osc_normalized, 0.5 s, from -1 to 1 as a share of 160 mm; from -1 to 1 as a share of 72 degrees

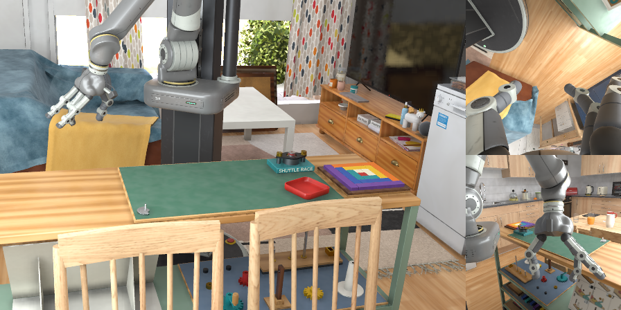R 366 -205 939, -7 -30 -95, 92 -38 5, 84, tips 0 -55 176, 30 123 158, 0 52 178, -30 123 158. Base. Camera 1933 750 1494, -90 -26 -35, -29 95 6

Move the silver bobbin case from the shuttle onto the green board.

[-0.041, 0.480, 0.011, 0.186, -0.099, -0.449, -0.11, 0.000, 0.000, 0.000, 0.000, 0.000, 0.000, 0.000, 0.000, 0.000, 0.000, 0.000, 0.000, 0.000, 0.000, 0.000]
